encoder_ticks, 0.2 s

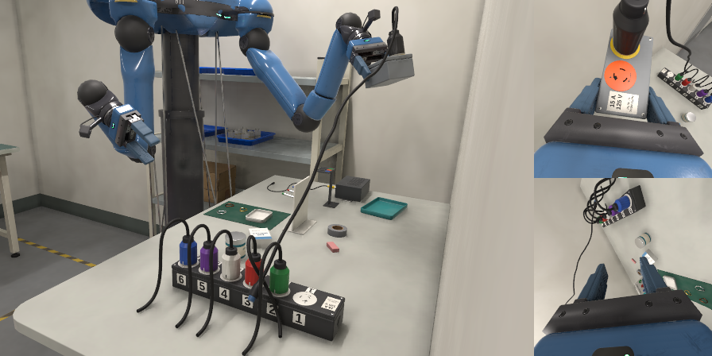R joints 39 -5 139 53 -101 -119, 440 -280 267, 70 44 -56, -60 -8 -80, 58. L joints 14 41 120 21 -108 160, 652 280 475, 80 -15 -58, -30 -94 -16, 74. Torso joints 680. Base. Camera 1399 -527 471, -82 51 -27, 52 85 4
2487,1992,3628,2649,896,692,58,2209,2519,3411,2291,819,3871,74,680,0,0,2048

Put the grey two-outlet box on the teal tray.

2488,1991,3630,2649,896,692,58,2243,2516,3434,2313,824,3859,64,680,0,0,2048
